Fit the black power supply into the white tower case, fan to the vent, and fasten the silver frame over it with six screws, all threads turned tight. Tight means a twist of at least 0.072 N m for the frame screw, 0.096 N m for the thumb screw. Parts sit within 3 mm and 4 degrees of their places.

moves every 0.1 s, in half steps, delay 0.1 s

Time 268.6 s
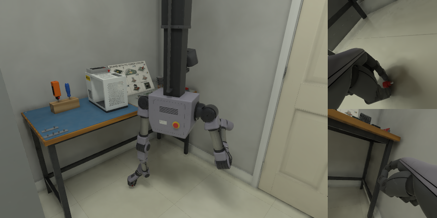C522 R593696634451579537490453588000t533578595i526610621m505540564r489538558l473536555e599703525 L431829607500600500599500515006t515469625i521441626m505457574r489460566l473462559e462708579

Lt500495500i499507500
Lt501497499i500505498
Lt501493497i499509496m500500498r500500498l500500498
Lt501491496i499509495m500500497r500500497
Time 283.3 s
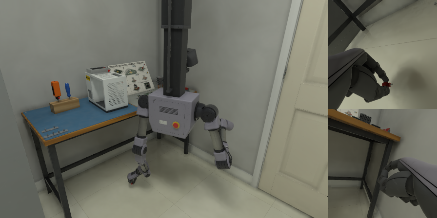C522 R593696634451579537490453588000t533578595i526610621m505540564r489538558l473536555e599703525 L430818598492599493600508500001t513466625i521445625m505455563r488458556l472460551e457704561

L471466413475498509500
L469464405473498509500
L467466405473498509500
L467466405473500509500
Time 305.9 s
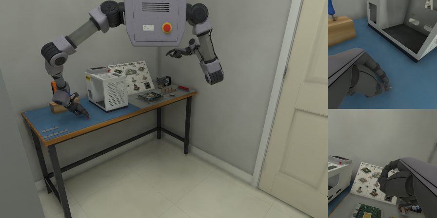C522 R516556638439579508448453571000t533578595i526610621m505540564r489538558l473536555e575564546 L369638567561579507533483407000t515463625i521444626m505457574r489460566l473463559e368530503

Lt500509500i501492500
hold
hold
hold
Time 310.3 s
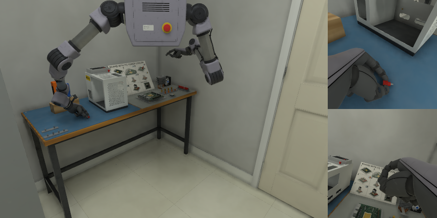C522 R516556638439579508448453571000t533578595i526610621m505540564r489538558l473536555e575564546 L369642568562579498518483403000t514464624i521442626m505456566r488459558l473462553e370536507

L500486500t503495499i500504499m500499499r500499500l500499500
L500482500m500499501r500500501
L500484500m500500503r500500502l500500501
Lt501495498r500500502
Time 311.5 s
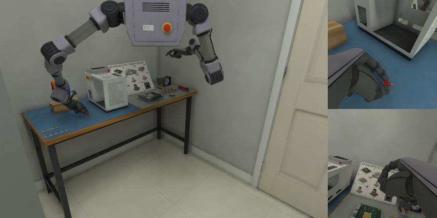C522 R515556638439579508448453571000t533578595i526610621m505540564r489538558l473536555e575564545 L369634568561579498518483403000t515464624i521441626m505456567r488458560l473461554e365527505

hold
hold
hold
R500496500 L500496500
R500482500e500482500 L500482500e500482500
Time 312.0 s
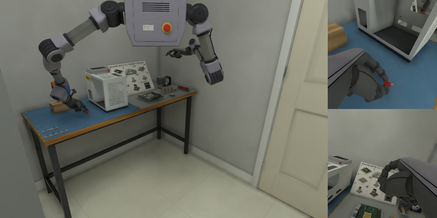C522 R516556638439579508448453571000t533578595i526610621m505540564r489538558l473536555e575564546 L369633568562579498518483403000t515464624i521441626m505456567r488458560l473461554e364526505

R500464500e500464500 L500464500e500464500
R500452500e501454502 L500452500e498452501
R500450500e503456503 L500450500e494448500
R500452500e501456504 L500452500e496450499
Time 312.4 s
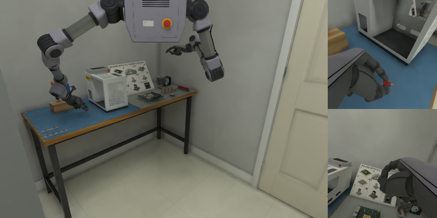C522 R516548638439579508448453571000t533578595i526610621m505540564r489538558l473536555e575556546 L369626568562579498518483403000t515464624i521441626m505456567r488458560l473461554e363516505

R500464500e497458497 L500464500t500496499m500500501r500501501l500500501e506466498
R500482500e494472493 L502482499e510486499
L502496499
hold
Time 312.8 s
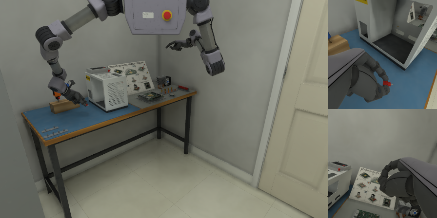C522 R516542638439579508448453571000t533578595i526610621m505540564r489538558l473536555e574550545 L369619568562579498518483403000t514464624i521442626m505456568r489459561l473461554e364512505

hold
hold
L506500498499510502500
L516502498495520503500
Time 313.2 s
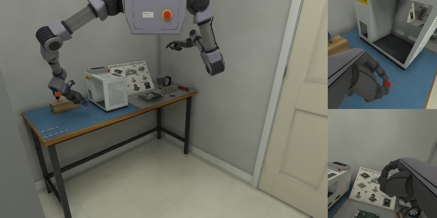C522 R516542638439579508448453571000t533578595i526610621m505540564r489538558l473536555e575550545 L369619568562579497518483403000t514464624i521442626m505456568r489459561l473461555e364512505

L531504498491534505500
L539504498489544505500
L530504504486546510500
L515502509486540516500
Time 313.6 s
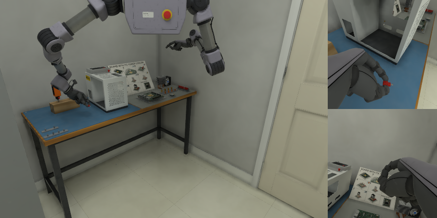C522 R516542638439579508448453571000t533578595i526610621m505540564r489538558l473536555e575550545 L375620566556580477493477403000t514464624i521442626m505456568r489459561l473461555e367516506

L504500514485536521500
L496498516486534524500
L482490527485532535500
L467478540484530548500
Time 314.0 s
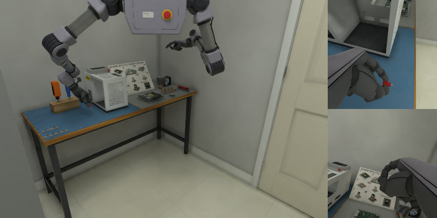C522 R516542638439579508448453571000t533578595i526610621m505540564r489538558l473536555e575550545 L374620568534583456473464411000t514464624i521442626m505456568r489459561l473461555e370522509

L461468548490528556500
L464460551499530558500t502494499i500506498m500500499r500499499
L470454549507532558500i499507497l500500499
L474448550513532557500t502493498i499508497m500500498r500499498
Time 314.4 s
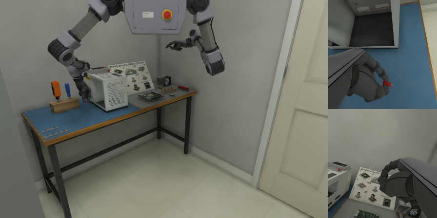C522 R516542638439579508448453571000t533578595i526610621m505540564r489538558l473536555e575550545 L365613578491586449473449419000t514464624i521442626m505456568r488459560l473461555e375528510

L476436550517530556500t502491497m500500497r500499498l500499498
L480424549519528557500i499508497r500499497
L481412544519522557500m500499498l500499498
L486406541518516553500m500499498
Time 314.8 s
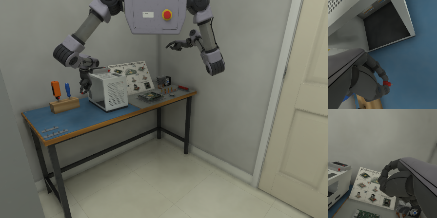C522 R515542638439579508448453571000t533578595i526610621m505540564r489538558l473536555e575550545 L359599589449579465477448417000t514464624i521442625m505456565r488457557l472461553e382533508

L488400534518512551500
L491398527517508549500
L494394518517506549500
L498396515518502545500
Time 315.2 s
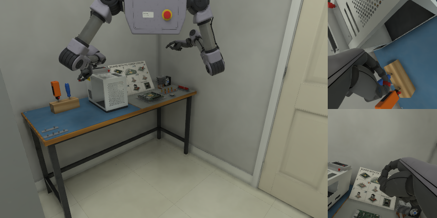C522 R516542638439579508448453571000t533578595i526610621m505540564r489538558l473536555e575550545 L355575596420556479491454411000t514464624i521442625m505455563r488457556l472460551e388537506

L504404524525500539500
L512420536532498533500
L520462544533498516500
L524500552533498501500
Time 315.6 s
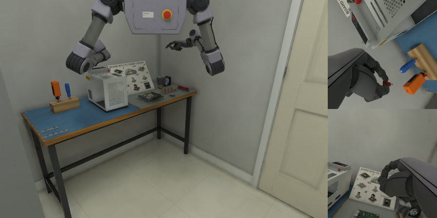C522 R515542638439579508448453571000t533578595i526610621m505540564r489538558l473536555e575550545 L356558602410541486501470405000t514464624i521442625m505455563r488457556l472460551e398543508

L530526558535500491500
L538534564537502484500
L550538572538504480500
L557538576539506477500
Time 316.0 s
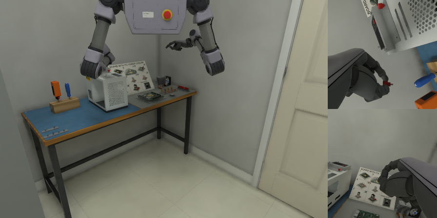C522 R516542638439579508448453571000t533578595i526610621m505540564r489538558l473536555e575550545 L363564615413550497500495400000t514464624i521442625m505455563r488457556l472460551e412550515

L559536575538508478500
L553534567534508479500
L534530541519506487500
L515528517509504494500
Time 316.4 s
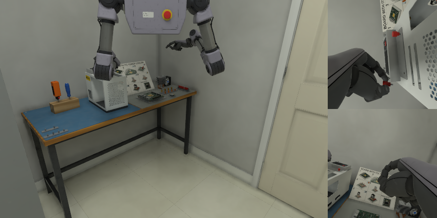C522 R516542638439579508448453571000t533578595i526610621m505540564r489538558l473536555e575550545 L374571630422560514497520402000t514464624i521442625m505455563r488457556l472460551e422553521

L503522503t502493498i499507498
L500514500t502495499i499504499m500500501
Lt502496499m500501503r500501502l500500502
L500502500502500499500r500501503l500501502
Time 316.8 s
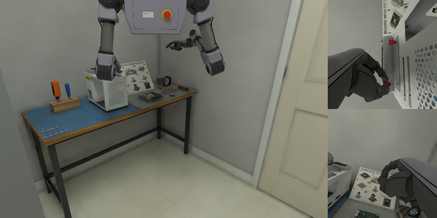C522 R516542638439579508448453571000t533578595i526610621m505540564r489538558l473536555e575550545 L375575631422561516496521402001t514464624i521442626m505455564r488457557l472460552e422553521

Lm500501503l500501502
hold
hold
L498504501
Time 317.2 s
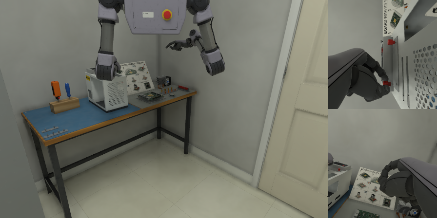C522 R516542638439579508448453571000t533578595i526610621m505540564r489538558l473536555e575550546 L375575631423561517497522403000t515464624i521442626m505456567r488458559l473461554e422553520

L498510501502500499500
L498510501
L500508500
L500504500
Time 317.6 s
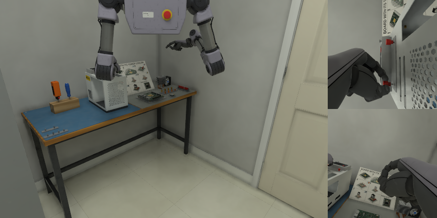C522 R516542638439579508448453571000t533578595i526610621m505540564r489538558l473536555e575550546 L375577631423561517497523403000t515464624i521442626m505456567r488458559l473461554e422553520

hold
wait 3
L500502500
L500504500
hold
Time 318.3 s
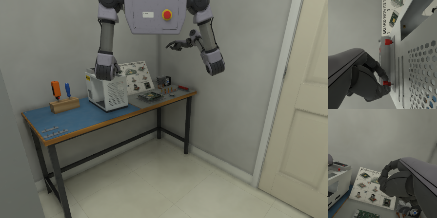C522 R516542638439579508448453571000t533578595i526610621m505540564r489538558l473536555e575550545 L375577631423561517497523403000t515464624i521442626m505456567r488458559l473461554e422553520

L500502500
L500502500
L500504500
Lm500500501r500501501l500500501
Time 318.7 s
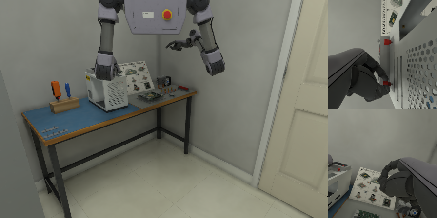C522 R516542638439579508448453571000t533578595i526610621m505540564r489538558l473536555e575550545 L375578631423561517497523403000t515464624i521442626m505456567r488458559l473461554e422553520

Lt500495499
L498502501
Lt500496499
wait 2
Lt501498499i500502499
Lt500499500i500500501
Lt500501500i500499500
hold
Lt500501500i500499499
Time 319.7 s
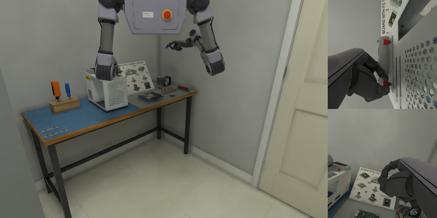C522 R516542638439579508448453571000t533578595i526610621m505540564r489538558l473536555e575550545 L375578631423561517497523403002t514465624i522441626m505456568r489459560l473461555e422553520

Lt500501500i500499500
Lt500505500i500495500
Lt500506500m500500503r500500503l500501502
Lm500500504r500501504l500501503
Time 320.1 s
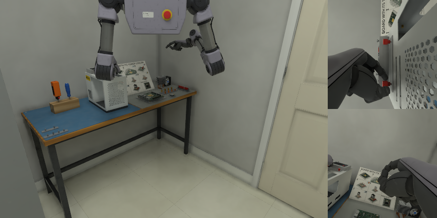C522 R516542638439579508448453571000t533578595i526610621m505540564r489538558l473536555e575550545 L375578631423561517497523403008t514469624i522437626m505457569r489459561l473461555e421553520

Lt501502500m500500505r500501504l500501504
Lr500500503
hold
L500494500m500500501
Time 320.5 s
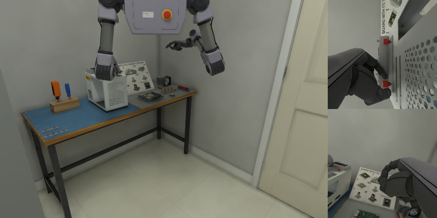C522 R516542638439579508448453571000t533578595i526610621m505540564r489538558l473536555e575550546 L375578631423561517497523403010t515471624i522435626m505457574r489460566l473462559e421553520

L500484500
L500474500
L500470500
L500476500
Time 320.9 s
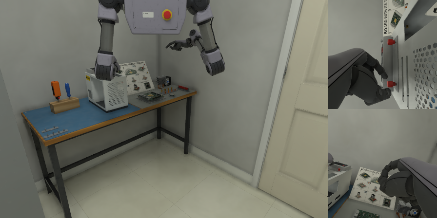C522 R516542638439579508448453571000t533578595i526610621m505540564r489538558l473536555e575550546 L375574631423561517497523403010t515471624i522435626m505457574r489460566l473462559e422553520

hold
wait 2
Lt500501501i500498501m500500501
Lt500510502i501488502m500499512
Lt499524502i502474502m500491532
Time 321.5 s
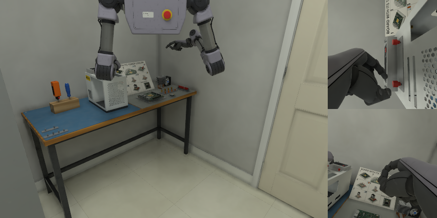C522 R516542638439579508448453571000t533578595i526610621m505540564r489538558l473536555e575550546 L375572631423561517497523403012t515472625i522434627m505457575r489460566l473462559e422553520

Lt500534499i503467499m500462546
Lt500530496i503474496m500441536
Li502485496m500455517
Lt500508498m500472502
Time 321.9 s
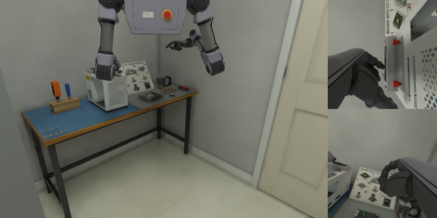C522 R516542638439579508448453571000t533578595i526610621m505540564r489538558l473536555e575550545 L375572631423561517497523403092t515509624i525400626m505405626r489460566l473462559e422553520

Lm500489499
hold
Lm500498500
hold
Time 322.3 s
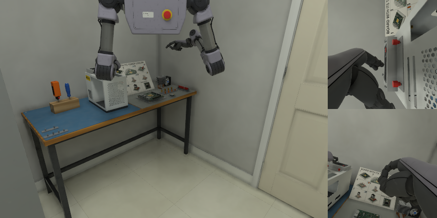C522 R516542638439579508448453571000t533578595i526610621m505540564r489538558l473536555e575550545 L375572631423561517497523403096t515512623i526397625m505394625r489460566l473462559e422553520

L499490498499500498500t500497501i500502500m500504500
L496476499501498496500t500494501i499506500m500508500
L485464498499496490500t500491501i499508500m500511500
L472456495500492484500t500489500i499507499m500511500
L454462490500490477500t500489500i499507499m500511500
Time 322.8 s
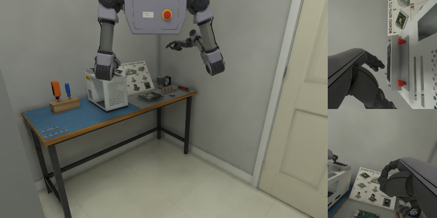C522 R516542638439579508448453571000t533578595i526610621m505540564r489538558l473536555e575550545 L372566631427566515501523403081t515502624i525407626m505405625r489460566l473462559e417553521

L433478483501488471500t500489500i499508500m500511500
L413500476498484463500t500490500i499510500m500511500
L395516472498480455500t500494500i500505500m500505500
L387532472499478451500t500496500i500504500m500504500
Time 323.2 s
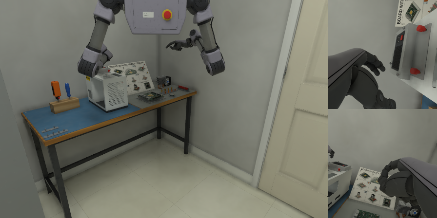C522 R516542638439579508448453571000t533578595i526610621m505540564r489538558l473536555e575550546 L356566626445583508517521404057t515490624i524417626m505418625r489460566l473462559e386539518

L383542471501478448500i500501500m500501500
L387550470501478448500t500496500i500502500m500503500r500500498l500500499
L391556471499478449500t500498500m500501500r500500501l500500501
L400560475500480452500t500497500i500502500m500502500r500501500l500500501
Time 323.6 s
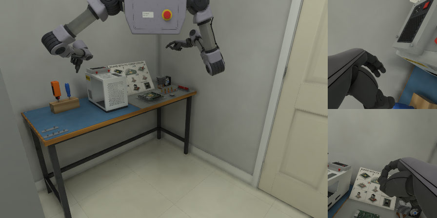C522 R515542638439579508448453571000t533578595i526610621m505540564r489538558l473536555e575550545 L336575620473596503536513407053t515487624i524419626m505420625r489460565l473462559e358508517

L416562479500482461500t500499500i500501500m500499500r500500501
L442556484501486471500t500501500
L473542493500492484500t500501500m500499500
L491526498500498494500
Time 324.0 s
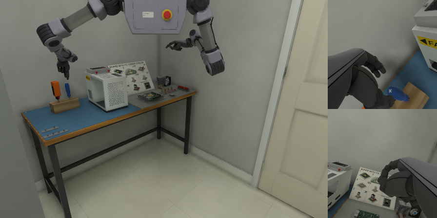C522 R516542638439579508448453571000t533578595i526610621m505540564r489538558l473536555e575550545 L322588616499600501548501412052t515487624i524420626m505419625r489460566l473462560e359511521

L498516501
L500510500500498500500
hold
L500502500500500500500
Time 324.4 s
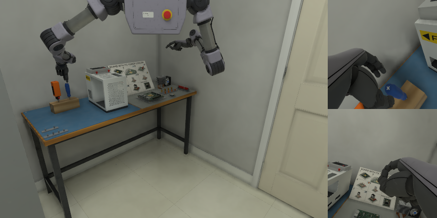C522 R516542638439579508448453571000t533578595i526610621m505540564r489538558l473536555e575550545 L321590616500600501549501413052t515487624i524420626m505419625r489460566l473462560e360514521

L500500500
hold
hold
L500514500
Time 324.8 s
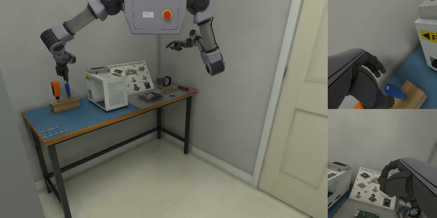C522 R516542638439579508448453571000t533578595i526610621m505540564r489538558l473536555e575550545 L321590616500600501549501413052t515487624i524420626m505419625r489460566l473462560e360514521

L500528500
L502538499
L500538500
L500536500
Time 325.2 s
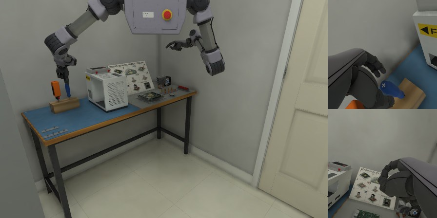C522 R516542638439579508448453571000t533578595i526610621m505540564r489538558l473536555e575550545 L321597615500600501549501413052t515487624i524420626m505419625r489460566l473462560e365521523

L500530500
L500520500
hold
hold
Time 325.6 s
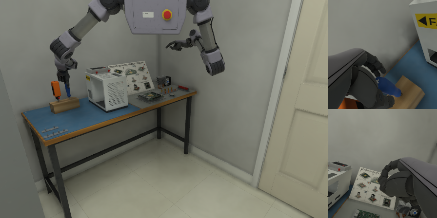C522 R516542638439579508448453571000t533578595i526610621m505540564r489538558l473536555e575550545 L322601616500600501549501413052t515487624i524420626m505419625r489460566l473462560e368525525

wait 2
Lt500498500i500502500m500502500
Lt500495500i500505500m500505500
Li500505500m500505500
Lt500495500i499506500m500505500
